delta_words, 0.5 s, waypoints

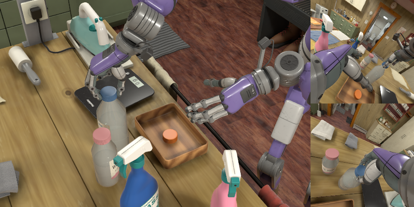R -134 716 838, 1 100 -1, -100 1 -8, 34, tips 15 22 124, 24 71 125, 6 71 124, -10 44 55. L 97 695 795, -82 42 39, 43 0 90, 96, tips 15 12 123, 21 -106 124, 4 -106 125, -12 -107 122. Camera 917, -1 67 74, 100 2 0

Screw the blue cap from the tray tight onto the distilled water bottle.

R down 3 tipaway 1 cw 45 close 15t504532490i497485496m500487496r500500500 L right 0t500500500i500500500m500500500r500500500
